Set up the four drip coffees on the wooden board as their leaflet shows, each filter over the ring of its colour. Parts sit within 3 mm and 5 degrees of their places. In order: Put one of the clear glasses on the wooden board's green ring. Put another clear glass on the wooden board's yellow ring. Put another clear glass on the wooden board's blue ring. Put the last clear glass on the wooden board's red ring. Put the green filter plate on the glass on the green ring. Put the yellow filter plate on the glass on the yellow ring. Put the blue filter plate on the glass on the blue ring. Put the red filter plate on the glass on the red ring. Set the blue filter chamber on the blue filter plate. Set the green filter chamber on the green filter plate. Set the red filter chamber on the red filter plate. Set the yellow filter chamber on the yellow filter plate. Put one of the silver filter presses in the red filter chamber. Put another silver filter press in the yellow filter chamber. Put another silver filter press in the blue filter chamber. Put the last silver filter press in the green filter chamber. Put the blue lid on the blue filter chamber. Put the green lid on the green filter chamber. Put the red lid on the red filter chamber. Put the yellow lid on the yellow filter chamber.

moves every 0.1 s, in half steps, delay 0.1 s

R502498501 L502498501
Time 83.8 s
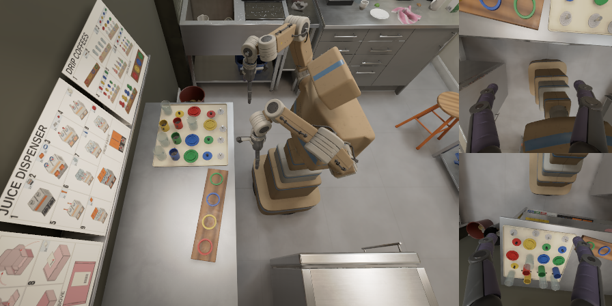C563 R523703447500600500512500401126t500426646i500574647e573642477 L530723369500600500488500599126t500575646i500426647e578650338

R502496501 L502496501
R504490501e497496495 L502490499e497494503
R504482499e495486497 L504480499e496486501
R504474499e495478495 L504472501e497478503
R502468501e494474493 L502468501e497472505
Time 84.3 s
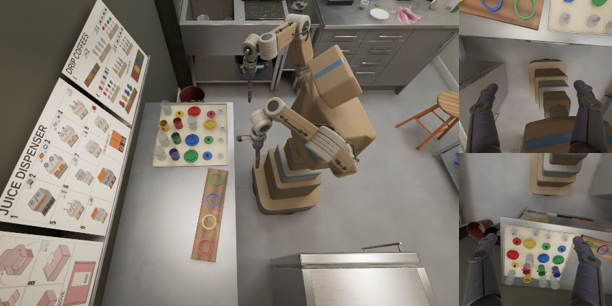C563 R523701447500600500512500401126t500426646i500574647e573640477 L530721369501600500488500599126t500575646i500426647e578648338

R502462501e494468493 L502462499e497466505
R502454501e497462490 L502454499e499460504
R502448499e502460483 L504448501e500458508
R504444499e505460480 L504444501e503456510
R504448501e502460485 L502448501e502458508
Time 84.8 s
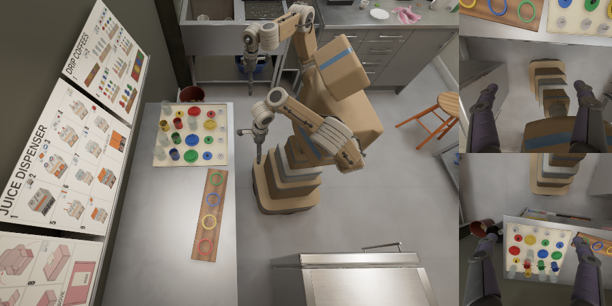C563 R523688447500600500512500401126t500426646i500574647e573630475 L531708370501600500488500599126t500575646i500426647e579637339

R502456501e497462495 L502456499e497462505
R502456501e496462493 L502456499e499460504
R502454501e498462492 L502454501e500458506
R504456501e498462492 L502454501e499460504
R504460499e495462497 L502458501e497462503
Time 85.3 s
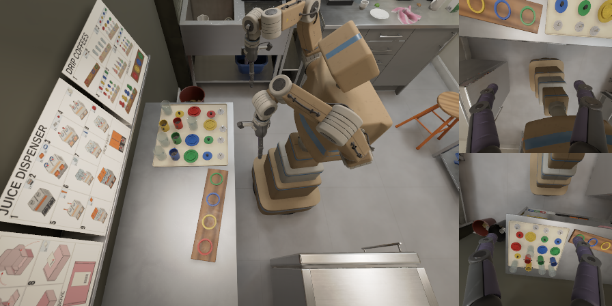C563 R523675448500600500512500401126t500426646i500574647e574619473 L530696370501600500488500599126t500575646i500426647e579625340

R502458499e495462495 L502456499e497462503
R502454501e498460492 L502454499e499460504
R502458501e497462495 L504458501e499462504
R502456501e498462494 L504456501e499460504
R502456501e497462495 L502458501e497462503
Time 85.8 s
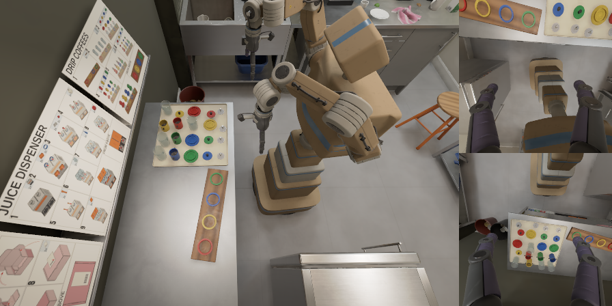C563 R523664447500600500512500401126t500426646i500574647e574607472 L530684369501600500488500599126t500575646i500426647e580614340

R504456501e497462495 L502458501e497462505
R504458499e495462497 L502458499e497462503
R504458501e495462497 L502454499e497460503
R502456501e497462495 L504454501e499460504
R502458501e495462497 L504456501e497460503
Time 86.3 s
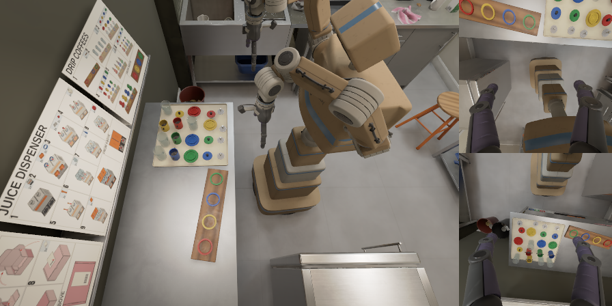C563 R523652447500600500512500401126t500426646i500574647e574596472 L530673369501600500488500599126t500575646i500426647e579602340

R504460501e493462498 L504458501e497462503
R504456501e498462492 L502456499e497460505
R502454501e498462492 L502456499e497460505
R504460501e496462499 L504460501e497462503
R504460501e495462497 L504458501e497462503
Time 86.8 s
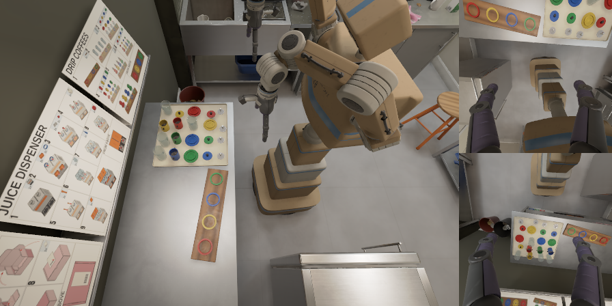C563 R523640448500600500512500401126t500426646i500574647e574585471 L530661369501600500488500599126t500575646i500426647e580591340

R502460501e495464495 L502458501e495464503
R502458501e497462495 L502456501e495462503
R504456501e497462495 L502456501e497460503
R504458501e495462497 L504458501e497462503
R504462499e494462502 L504462499e494462502
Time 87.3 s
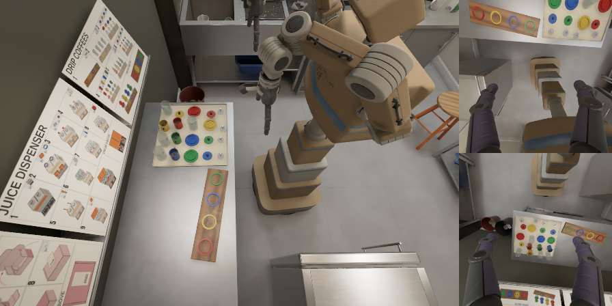C563 R523629447500600500512500401126t500426646i500574647e574573471 L530650370500600500488500599126t500575646i500426647e579580340

R504470501e488466509 L504470499e491468498
R502476501e488474507 L502476501e493474498
R502484501e492484500 L502482501e496484501
R504492501 Le497496503
L504494501
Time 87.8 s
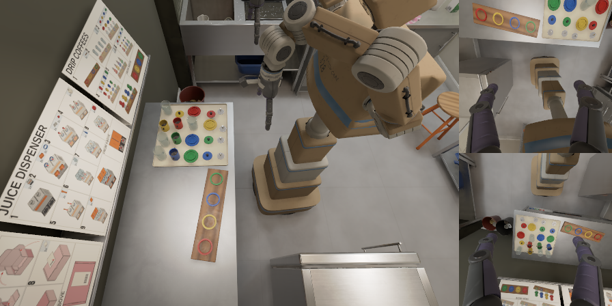C563 R523623447500600500512500401126t500426646i500574647e572565473 L530644369501600500488500599126t500575646i500426647e579571339

hold
hold
hold
B501500501
B503501507
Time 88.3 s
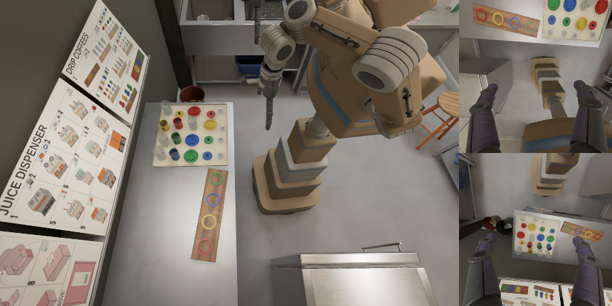C563 R523623447500600500512500401126t500426646i500574647e573565473 L530644370501600500488500599126t500575646i500426647e579571339

B506501517
B510502526
B515503536
R501498498 B518504545
B521505553
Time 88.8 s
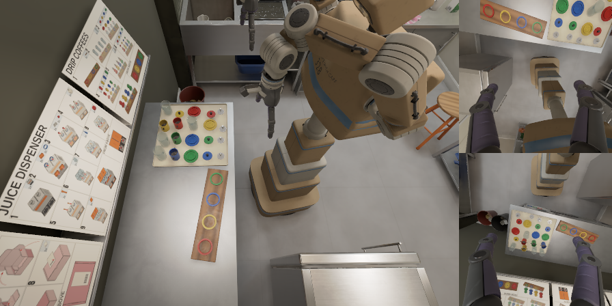C563 R515623436500600500522500402126t500426646i500574647e564565467 L530644359500600500478500598126t500575646i500426647e580571335

B524506559
B526506566
B528507571
B530508576
B531508577
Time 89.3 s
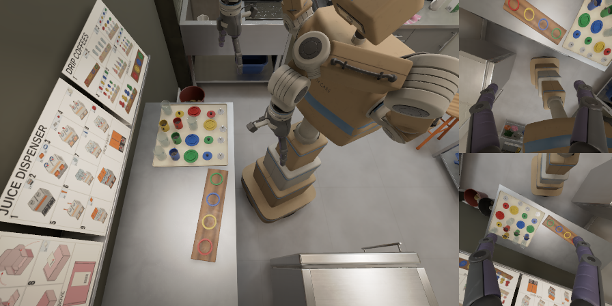C563 R501623404500600500545500411126t500426646i500574647e541565447 L534643333500600500455500589126t500575646i500426647e588571322

B532508580
B531508579
B531508578
B530507576
B528507571
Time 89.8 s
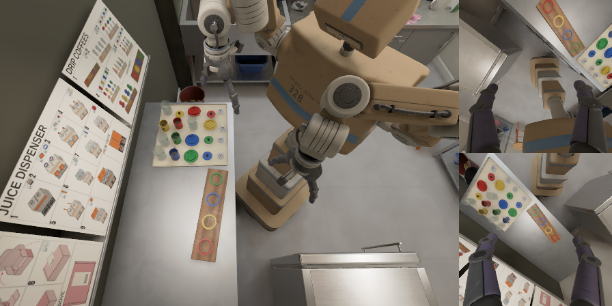C563 R494623360500600500570500428126t500426646i500574647e520564414 L547643302500600501430500572126t500575646i500426647e603571309

B527507567
B524506561
B521505554
B518504545
B515503538
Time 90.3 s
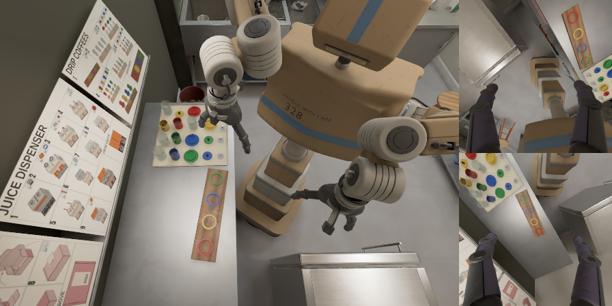C563 R499623326500600500585500447126t500426646i500574647e511564384 L563644283500600501415500553126t500575646i500426647e617571302

B512502529
B508501519
B504501509
hold
hold
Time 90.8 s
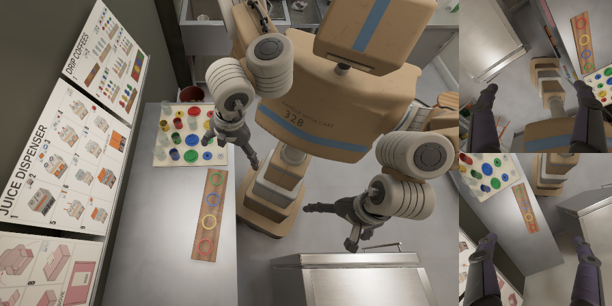C563 R502623315500600500589500454126t500426646i500574647e509564371 L570643277500600501411500546126t500575646i500426647e622571300

hold
hold
hold
hold
hold
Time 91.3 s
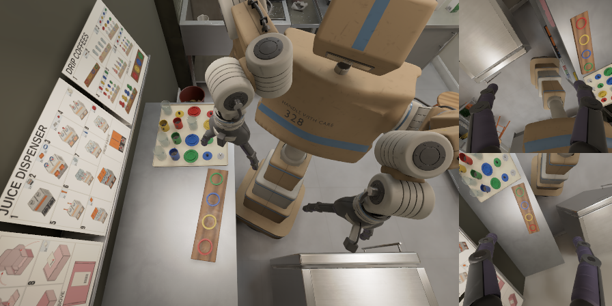C563 R501623315500600500589500453126t500426646i500574647e509565371 L570644277500600501412500547126t500575646i500426647e622571300

hold
R501500504
R501504502
R501516496502498499500
R503530487503498497500
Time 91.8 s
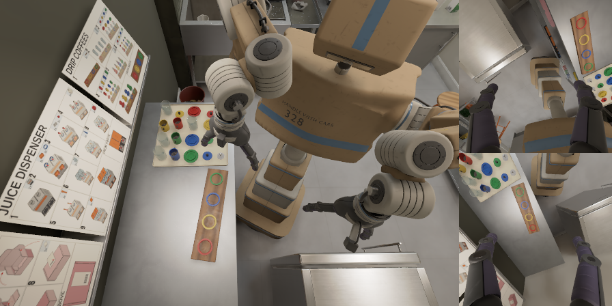C563 R501624315500600500589500454126t500426646i500574647e508565371 L570643277500600501412500547126t500575646i500426647e622571300

R504544478503498495500
R507560471503498495500
R513572465502498493500e467538461
R522584459501498487500e460546459
R532594456498502484500
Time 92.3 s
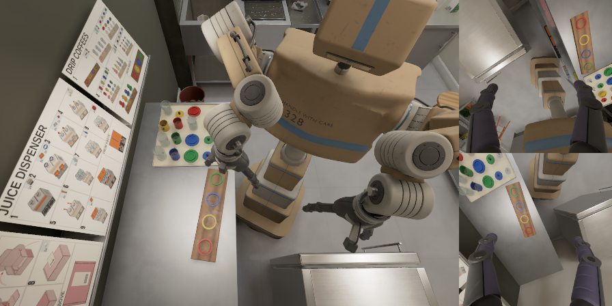C563 R504640307506600504589497455126t500426646i500574647e502572362 L570644277500600501412500547126t500575646i500426647e622571300

R543600451494506479500
R554604446491512473500
R566604443487520468500
R572596444486528462500
R578588442487538458500
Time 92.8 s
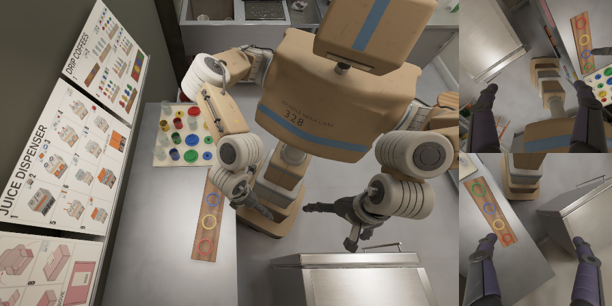C563 R516666293526597499583477449126t500426646i500574647e488592350 L570644277500600501412500547126t500575646i500426647e622571300

R573576441490548453500
R563566440492558448500
R543554437496568447500
R521546439500576446500e463634522
R495546441504580447500e471634532
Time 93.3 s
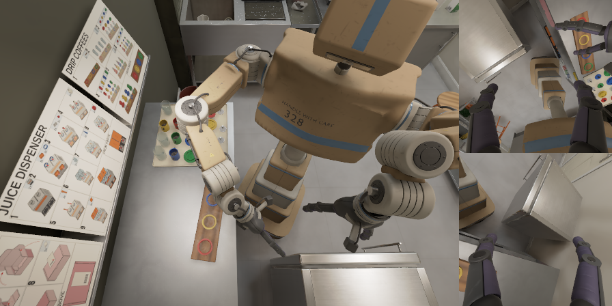C563 R535686275557577472533447422126t500425646i500574647e476624347 L570643277500600501412500547126t500575646i500426647e622571300

R465548447509582448500e480624541
R441554458514584451500e484612550
R422560471517584454500e490600555
R411564486518580458500e495588557
R405568501517576464500e499576558
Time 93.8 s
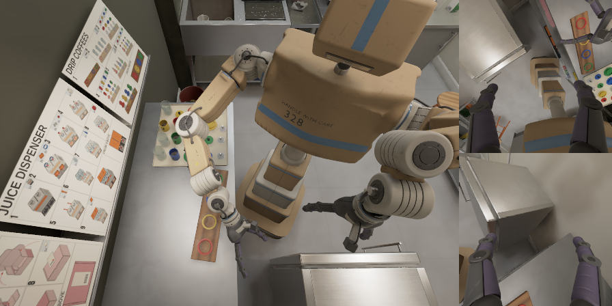C563 R521703260549556433440466428126t500425646i500574647e470655359 L569643277500600501412500547126t500575646i500426647e622571300

R404568513516570469500e502564555
R413562521514562474500e503552549
R422556527513552480500e505542542
R435548528512544484500
R451536526508532490500
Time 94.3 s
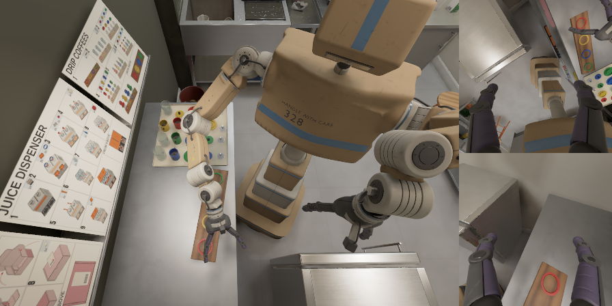C563 R496721264520558421404495472126t500425646i500574647e470672374 L569643277500600501412500547126t500575646i500426647e622571300

R472522518504520493500
R488508509503510497500
R497500503500504500500
hold
hold
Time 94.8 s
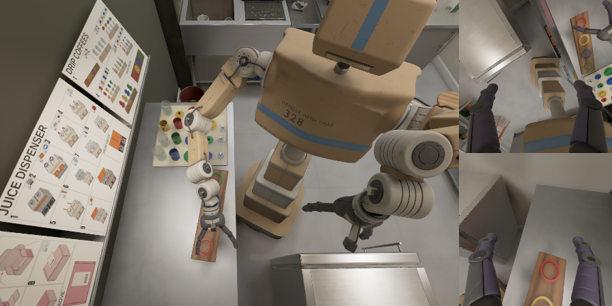C563 R489726267512560421401500485126t500425646i500574647e470675378 L569643277500600501412500547126t500575646i500426647e622571300

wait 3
R505494503
hold
R505494503
hold
hold
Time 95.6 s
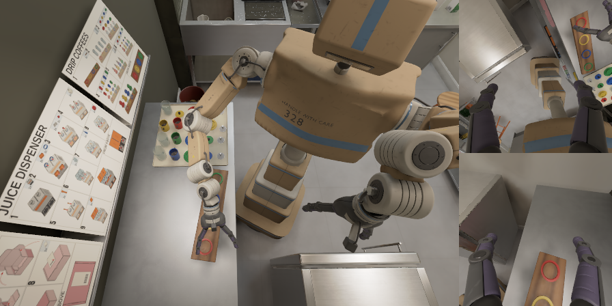C563 R490725267512560421401500485126t500425646i500574647e470675378 L569643277500600501412500547126t500575646i500426647e622571300

hold
R502496501500502500500
R502490499498508499500
R500482500495514495500e517522510
R492476502492524492500e528536519
R478474512491536488500e535544530
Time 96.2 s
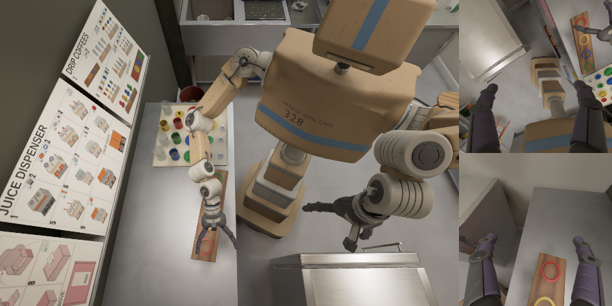C563 R490724267510559420401501489126t500425646i500574647e472677380 L569643277500600501412500547126t500575646i500426647e622571300

R458474528492546486500e542548541
R431484552497556482500e549552551
R405498585503568479500e558554563
R386516624510576475500e563550572
R378536669519582472500e569542581
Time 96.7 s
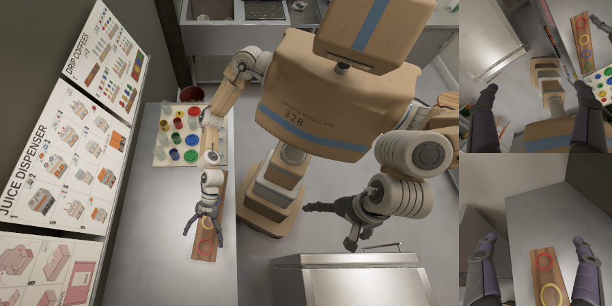C563 R473719278479556420408517536126t500425646i500574647e484691393 L569643277500600501412500547126t500575646i500426647e622571300

R388550710525584470500e571532587
R407556747531584467500e568520592
R434552764532582466500e560506592
R462538767533576470500
R490520743528566474500
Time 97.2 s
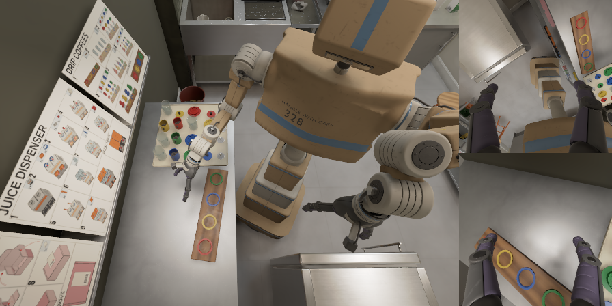C563 R445733339454582465466521592126t500425646i500574647e506699418 L569643277500600501412500547126t500575646i500426647e622571300

R508506715525558477500e522480581
R517494673522548482500e503476574
R520486637517538487500e502476562
R518486590512524491500
R510492545507512496500
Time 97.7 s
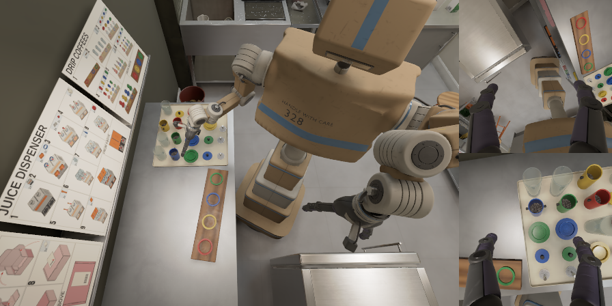C563 R448735394464593502517504598126t500425646i500574647e518695436 L569643277500600501412500547126t500575646i500426647e622571300

R504496515
R503498503502502499500
hold
hold
R498488509499500498500t500509500i500491500
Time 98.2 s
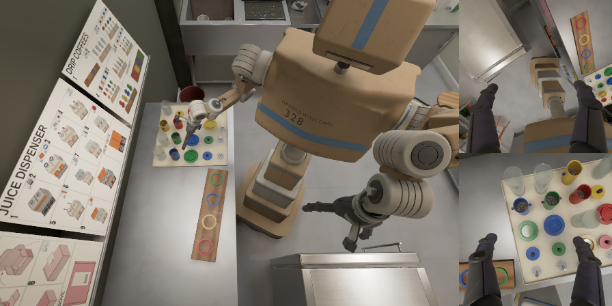C563 R449735400467594507523500597126t500425646i500574647e518694438 L569644277500600501412500547126t500575646i500426647e621571300

R491482521501500496500t500512500i500488500
R480492541500500492500t500511500i500489500
R471506564497500490500t500508499i500490499
R473518578497500490500t500506500i500489500
R480526588500500492500t500505500i500489500
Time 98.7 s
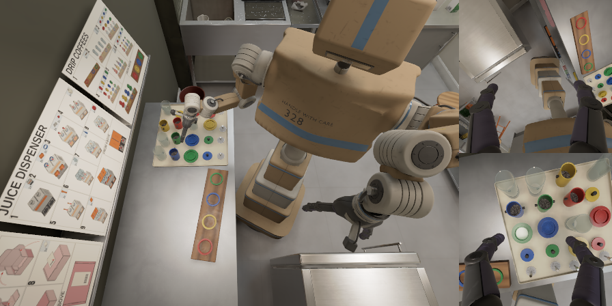C563 R445734409472596506522501597104t500439646i500560647e520697429 L569643277500600501412500547126t500575646i500426647e622571300

R488530594502498491500t500506500i500488500
R496534594502494491500t500507500i500496500
R507534589502492493500t500508500i500495500
R515532581502492493500t500508500i500496500
R517528564501494496500t500499500i500494500
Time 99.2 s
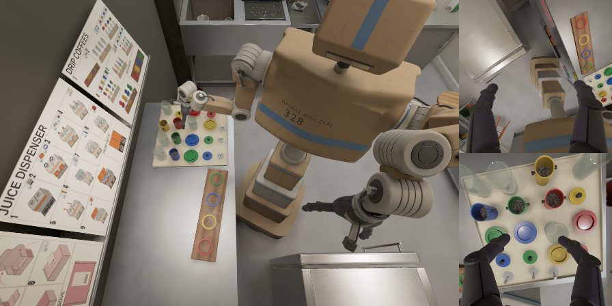C563 R442743432481598503518501598081t500450646i500547647e515700414 L569643277500600501412500547126t500575646i500426647e622571300

R515524550501496498500t500511500i500476497
R513520534504496499500t500502500i500499500
R510514520t500502500i500505500
R506506509t500499500
Rt500499500
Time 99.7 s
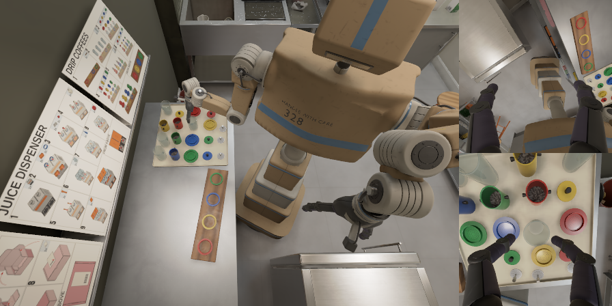C563 R446750444483599503514500599065t500456646i500538647e512701410 L569643277500600501412500547126t500575646i500426647e622571300

hold
hold
Ri500501500
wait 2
R502510501498500501500
R502522501
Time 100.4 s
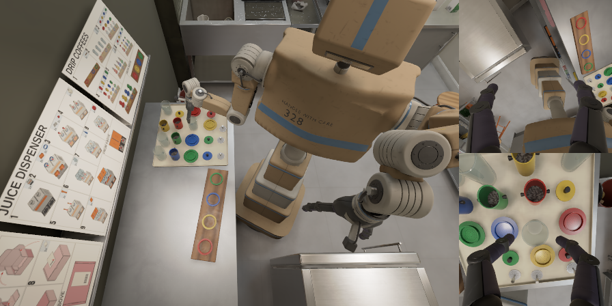C563 R446750444483599503514499599071t500456646i500543646e512701410 L569643277500600501412500547126t500575646i500426647e622571300

R502528499
R504530499t500501500
R504530501
R502528501
R502522499
